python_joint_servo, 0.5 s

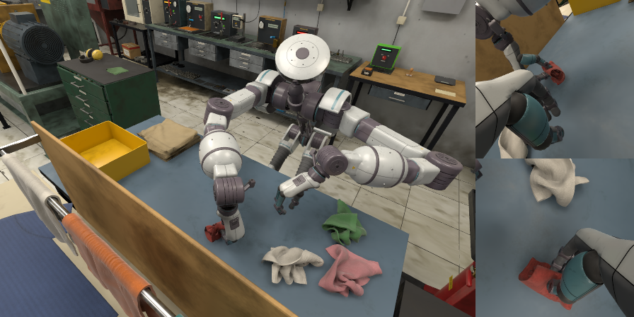R joints 133 -2 -101 49 102 -89 -17, 849 107 54, -26 -59 -77, 30 70 -64, 6, tips 23 48 152, 30 73 154, 5 74 153. L joints 120 73 -75 124 83 -63 18, 659 258 105, -1 0 -100, -82 57 1, 20, tips 21 -38 153, 30 -78 154, 6 -79 154. Torso joints 266. Base. Camera 1312 461 825, -65 -45 -61, -60 80 5
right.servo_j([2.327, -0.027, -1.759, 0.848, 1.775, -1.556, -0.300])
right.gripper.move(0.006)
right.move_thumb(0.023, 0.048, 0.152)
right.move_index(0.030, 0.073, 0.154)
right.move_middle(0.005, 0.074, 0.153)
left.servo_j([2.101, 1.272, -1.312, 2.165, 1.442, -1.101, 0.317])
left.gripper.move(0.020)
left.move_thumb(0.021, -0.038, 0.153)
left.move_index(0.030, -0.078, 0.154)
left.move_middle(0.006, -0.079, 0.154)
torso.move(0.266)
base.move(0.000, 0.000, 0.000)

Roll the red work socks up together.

right.servo_j([2.302, -0.093, -1.742, 0.747, 1.723, -1.622, -0.355])
right.gripper.move(0.000)
right.move_thumb(0.025, 0.071, 0.142)
right.move_index(0.029, 0.057, 0.148)
right.move_middle(0.006, 0.067, 0.150)
left.servo_j([2.101, 1.272, -1.311, 2.165, 1.443, -1.100, 0.317])
left.move_middle(0.006, -0.078, 0.154)
